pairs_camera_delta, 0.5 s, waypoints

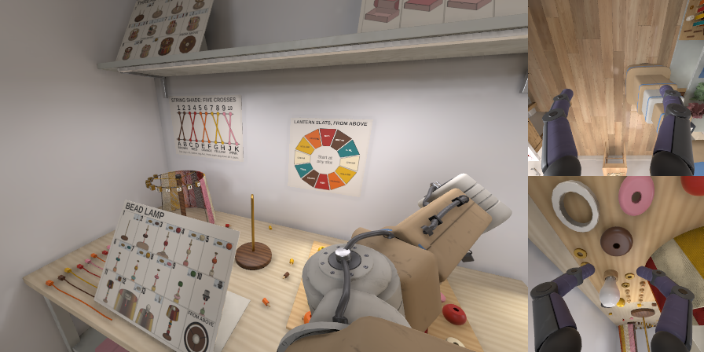R 458 286 655, -30 81 50, -56 27 -78, 60, tips 0 -39 139, 0 37 139. L -514 372 -172, 0 95 32, 36 -30 88, 126, tips 0 75 146, 0 -74 147. Base. Head -69 19. Camera 550, 0 -95 -33

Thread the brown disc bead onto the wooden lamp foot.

R: position x=+10 y=+49 z=+9 rotation rx=-0.1 ry=+2.4 rz=+0.9 grip=+1 thumb thumb_x=+0 thumb_y=-1 thumb_z=+1 index index_x=+0 index_y=+0 index_z=+0 | L: position x=+0 y=+0 z=+0 rotation rx=+0.1 ry=+0.0 rz=+0.0 | base forward=+0 left=+0 turn_left=+0.0 | head pan=+0.0 tilt=+0.2
